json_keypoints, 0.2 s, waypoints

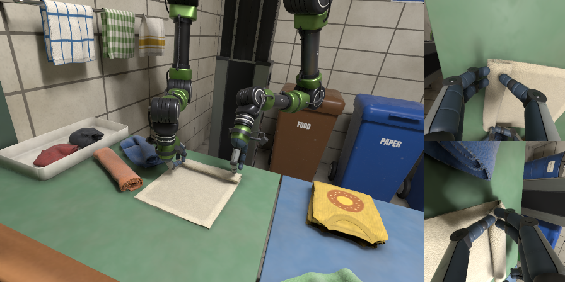R 343 -83 833, -66 0 -75, -75 0 66, 0, tips 0 -7 146, 12 8 147, -12 7 147. L 319 122 854, 3 0 -100, 100 0 3, 16, tips 0 17 145, 12 -16 147, -12 -16 146. Base. Camera 1011 264 1273, -86 -29 -43, -36 93 8
{"right": {"points": [421.9, -83.4, 923.6, 350.4, -83.3, 826.6, 335.4, -83.3, 839.8], "thumb": [0.0, -7.2, 146.0], "index": [11.5, 7.8, 147.4], "middle": [-11.5, 7.5, 147.5]}, "left": {"points": [316.0, 121.8, 973.7, 337.3, 121.6, 854.3, 301.2, 121.6, 853.3], "thumb": [0.0, 17.0, 145.5], "index": [11.5, -16.2, 146.7], "middle": [-11.5, -16.2, 146.4]}, "base": [0.0, 0.0, 0.000]}

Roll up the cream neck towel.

{"right": {"points": [421.7, -83.6, 923.5, 350.3, -83.5, 826.6, 335.2, -83.5, 839.7], "thumb": [0.0, 6.4, 139.6], "index": [11.5, -2.4, 142.9], "middle": [-11.5, -3.4, 142.7]}, "left": {"points": [308.2, 121.0, 972.0, 338.8, 121.3, 853.8, 294.3, 121.3, 850.7], "thumb": [0.0, 24.0, 145.5], "index": [11.5, -23.2, 146.7], "middle": [-11.5, -23.2, 146.4]}, "base": [0.2, 0.0, 0.000]}
